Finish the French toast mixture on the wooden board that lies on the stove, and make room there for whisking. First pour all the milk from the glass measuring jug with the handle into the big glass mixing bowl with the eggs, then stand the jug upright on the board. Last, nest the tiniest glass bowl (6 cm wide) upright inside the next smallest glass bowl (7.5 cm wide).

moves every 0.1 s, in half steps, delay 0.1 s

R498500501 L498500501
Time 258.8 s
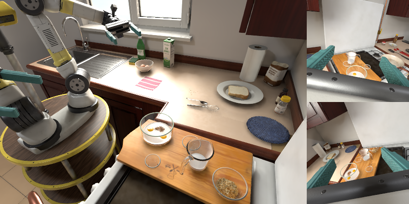C538 R417557337597522504501515401110e308528410 L467554445549515414413511452110e361518461

L503506491
L509516474
L517530454502500503500
L526544436505498507500
L531552425507498510500
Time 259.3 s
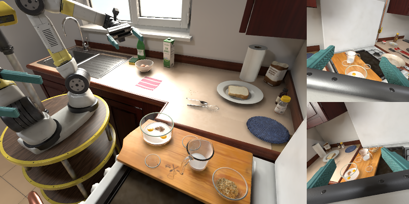C538 R417557337597522504501515401110e308528410 L471561435549518415413510452110e362517462

L531556422509498513489
L531558422510496515500
L531556422511496516480
L530556424511496516500
L531556422510496515486
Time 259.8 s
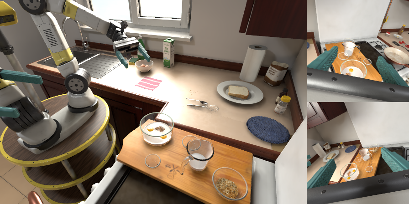C538 R417557337597522504501515401110e308528410 L480575416548531418413503451090e367516463

L531556422510496515500
L531554422511496516490
L531554422511496516500
L531554422510498515490
L531554422510498515500
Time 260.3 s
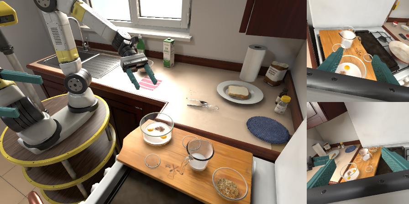C538 R417557337597522504501515401110e308528410 L489590394544546423415495448061e383514464

L531552422510496515490
L531552422510496515500
L531552422510496515490
L531552422510496515500
L531552422510496515490
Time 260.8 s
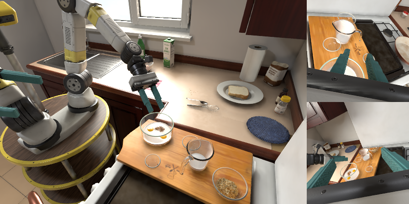C538 R417557337597522504501515401110e308528410 L498606373538559429417488445040e409516463

L533550421510496515500
L533550421510496515500
L532548420509498513500
L530546421507498510500
L528538432503498505500
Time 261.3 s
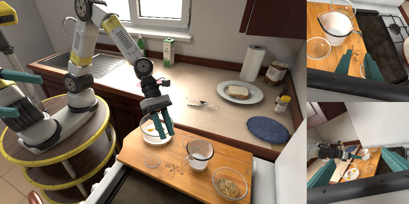C538 R417557337597522504501515401110e308528410 L508620351531570436421481442030e431524448

L521526449501498502497
L514512471500498500497
L505502489500500500497
L500498500500500500497
hold
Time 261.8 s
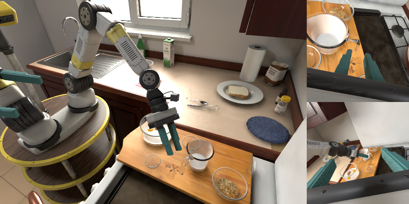C538 R417557337597522504501515401110e308528410 L512625341530572437422481441027e438529436

hold
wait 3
L498498504
hold
L498496504
hold
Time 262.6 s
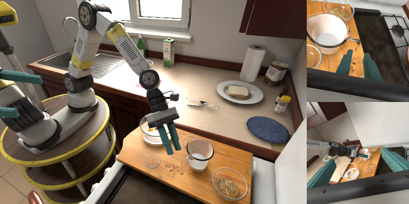C538 R417557337597522504501515401110e308528410 L512625341530572437422481441027e438529436

hold
L499502498
L504510492
L509520482499500498500
R498498501 L516536470
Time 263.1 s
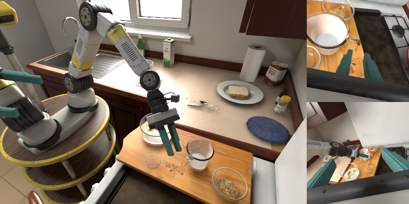C538 R417557337597522504501515401110e308528410 L513627339530572437422481441027e440531434

L520546459
L519544460
L514536468
L508524477
L504516485
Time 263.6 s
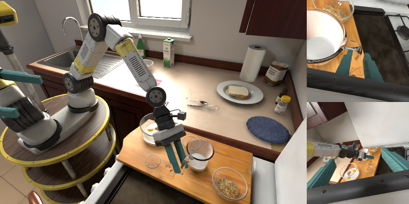C538 R417557337597522504501515401110e308528410 L518638330530572437422481441027e447538427

L501506494
hold
hold
L498498501500500500473
hold
hold
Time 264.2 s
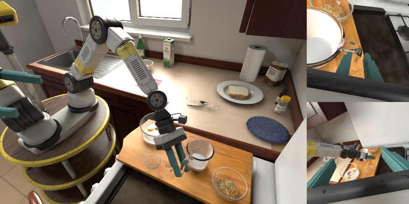C538 R417557337597522504501515401110e308528410 L518639329530572437422481441027e449540425

hold
hold
hold
hold
hold
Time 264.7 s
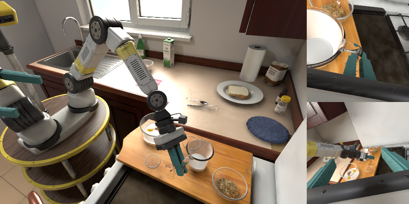C538 R417557337597522504501515401110e308528410 L518639329530572437422481441009e449540425

L498492501
L498484501
L500474500
L500470500501500497500
L500478500
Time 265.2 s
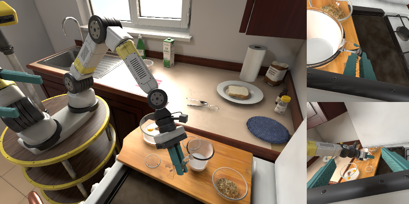C538 R417557337597522504501515401110e308528410 L518637328529572437422480441009e447539425

L498488501
L499494503501500497500
hold
L499494503
L498478504
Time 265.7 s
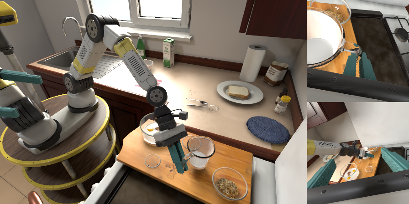C538 R417557337597522504501515401110e308528410 L518634328530572437422481441010e446538425

L493460505502500496500
L479442512
L460434520e455462523
L441442531500500500500e452458540
L425456540498500504500e450458547
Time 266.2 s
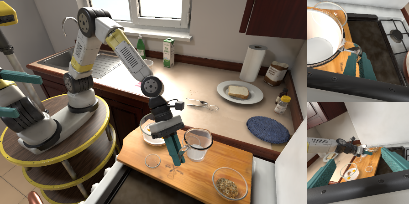C538 R417557337597522504501515401110e308528410 L514623330531572437422482441010e438532427

L420458538491502511500e459464557
L422456535486502519500
L422456532483502524500
L422456532479502526500
L428458533479500526500
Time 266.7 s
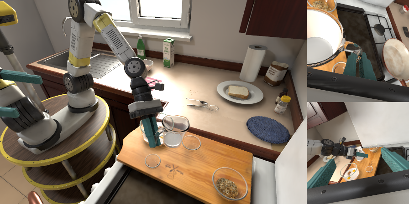C538 R417557337597522504501515401110e308528410 L493612339521568430425465444010e426522443

L432464535480500528500
L433470537480502528500
L436472537479502526500
L440478539479500526500
L446486538481500525500
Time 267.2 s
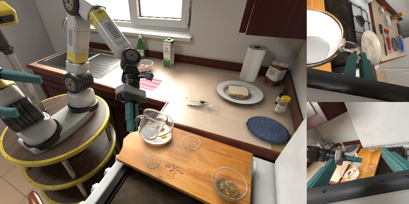C538 R417557337597522504501515401110e308528410 L473602349503555416440434455010e415518457

L454500532485502517500
L465510524493502507500
L480508514
L492502506500500500500
hold
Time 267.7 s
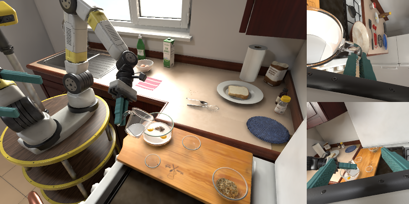C538 R417557337597522504501515401110e308528410 L464603355496547412448423462010e412517459

hold
hold
hold
L498498501
hold
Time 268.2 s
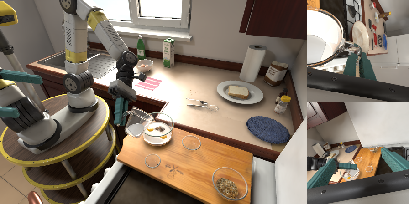C538 R417557337597522504501515401110e308528410 L464603355496547412449423462010e413517459

hold
L501492502496500505500
L503488505492500513500
L508486509486500519500
L512484511483500521500
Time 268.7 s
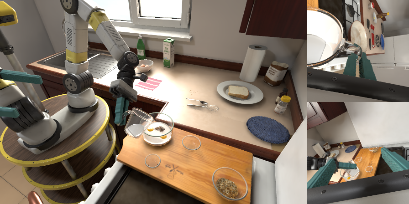C538 R417557337597522504501515401110e308528410 L464602356494544410453419464010e414517459

L516484513482500522500
L515486514480500524500
L515486514483500521500
L515484514486500519500
L515484514486500519500
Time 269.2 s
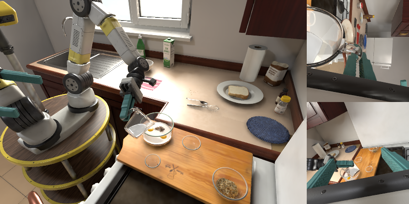C538 R417557337597522504501515401110e308528410 L469599359486525404472406479010e424521458

L515486514487498516500
L517486515487498516500
L517486515487500516500
L517488515487500516500
L519488516487500516500
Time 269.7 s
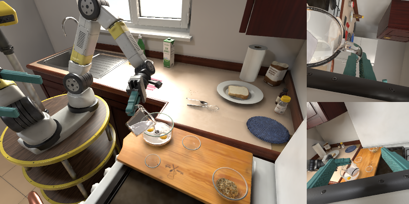C538 R417557337597522504501515401110e308528410 L473595362484510402489401491010e432524459

L520486518487500516500
L522484518487500516500
L522482518487500516500
L522484518487500516500
L522486518487500516500
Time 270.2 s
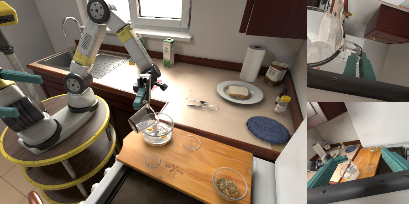C538 R417557337597522504501515401110e308528410 L480592367483496402505400504009e439529460

L522486518485500517500
L525486522485500520500
L528486522485500520500
L529488524483500521500
L528490522483500521500
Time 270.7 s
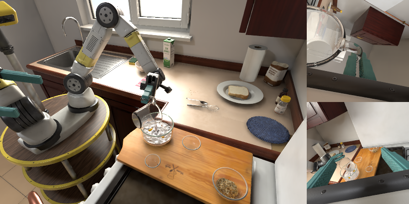C538 R417557337597522504501515401110e308528410 L487589373485480403523404517009e447534462

L522492518485500517500
L516496513489500512500
L507496507493498507500
hold
hold
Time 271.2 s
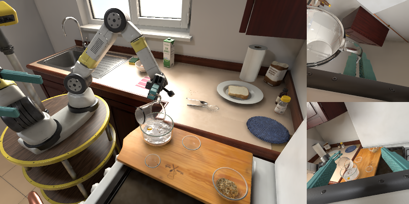C538 R417557337597522504501515401110e308528410 L493588377489467406536411528009e453539464

hold
hold
hold
hold
L496496498
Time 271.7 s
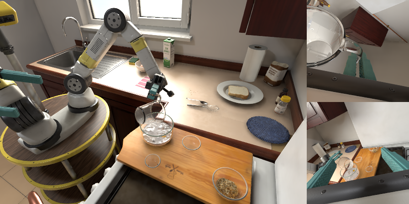C538 R417557337597522504501515401110e308528410 L493587377490467406536411528009e453539464

hold
hold
hold
hold
hold
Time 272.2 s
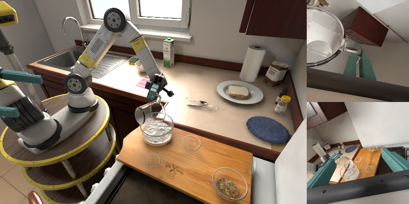C538 R417557337597522504501515401110e308528410 L493587377490467406536411528009e453539463

hold
hold
hold
hold
hold
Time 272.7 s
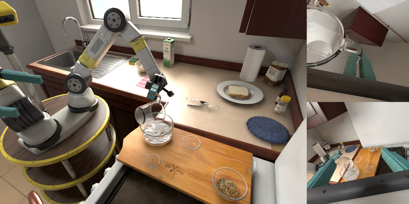C538 R417557337597522504501515401110e308528410 L493587377490467406536411528009e453539463

hold
hold
hold
hold
hold
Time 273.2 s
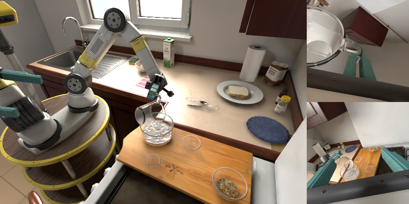C538 R417557337597522504501515401110e308528410 L493587377490467406536411528009e453539463

hold
hold
hold
hold
hold
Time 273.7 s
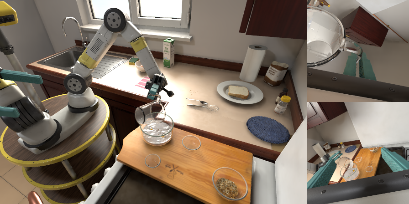C538 R417557337597522504501515401110e308528410 L493587377490467406536411528009e453539463

hold
hold
hold
hold
hold
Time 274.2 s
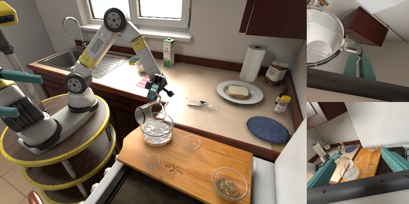C538 R417557337597522504501515401110e308528410 L493587377490467406536411528009e453539463

hold
hold
hold
hold
hold
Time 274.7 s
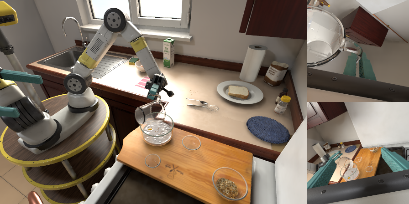C538 R417557337597522504501515401110e308528410 L493587377490467406536411528009e453539463

hold
hold
hold
hold
hold
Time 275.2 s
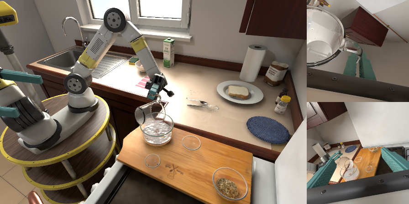C538 R417557337597522504501515401110e308528410 L493587377490467406536411528009e453539463

hold
hold
hold
hold
hold
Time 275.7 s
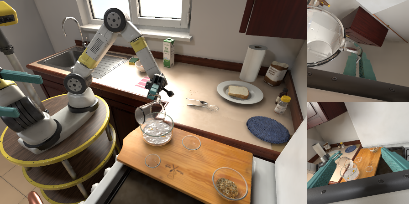C538 R417557337597522504501515401110e308528410 L493587377490467406536411528009e453539463

hold
hold
hold
hold
hold
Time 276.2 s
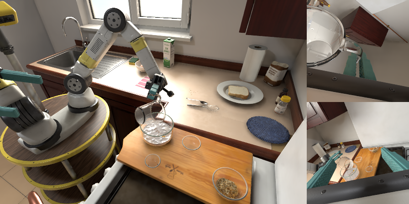C538 R417557337597522504501515401110e308528410 L493587377490467406536411528009e453539463

hold
hold
hold
hold
hold
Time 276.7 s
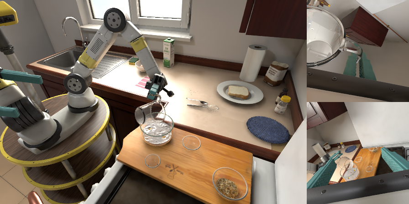C538 R417557337597522504501515401110e308528410 L493587377490467406536411528009e453539463

hold
hold
hold
hold
hold
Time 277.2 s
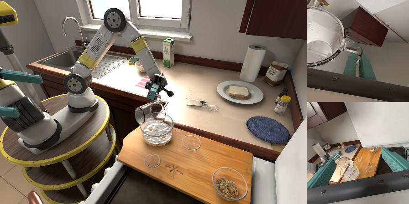C538 R417557337597522504501515401110e308528410 L493587377490467406536411528009e453539463

hold
hold
hold
hold
hold
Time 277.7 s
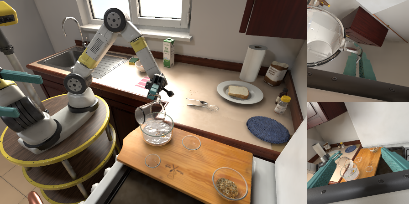C538 R417557337597522504501515401110e308528410 L493587377490467406536411528009e453539463

hold
hold
hold
hold
hold
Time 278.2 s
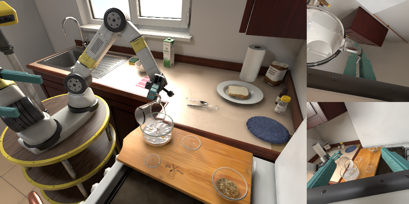C538 R417557337597522504501515401110e308528410 L493587377490467406536411528009e453539463

hold
hold
hold
hold
hold
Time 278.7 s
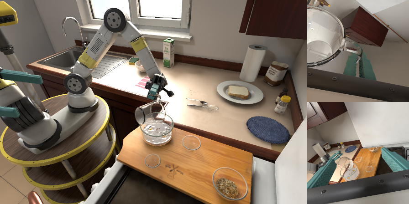C538 R417557337597522504501515401110e308528410 L493587377490467406536411528009e453539463

hold
hold
hold
hold
hold
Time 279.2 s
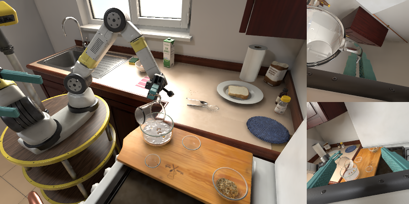C538 R417557337597522504501515401110e308528410 L493587377490467406536411528009e453539463

hold
hold
hold
hold
hold
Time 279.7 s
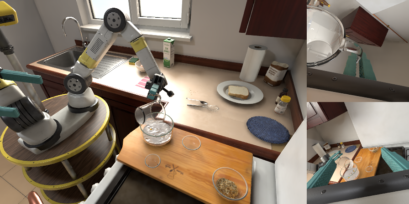C538 R417557337597522504501515401110e308528410 L493587377490467406536411528009e453539463

hold
hold
hold
hold
hold
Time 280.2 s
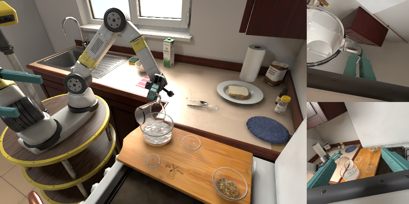C538 R417557337597522504501515401110e308528410 L493587377490467406536411528009e453539463

hold
hold
hold
hold
hold
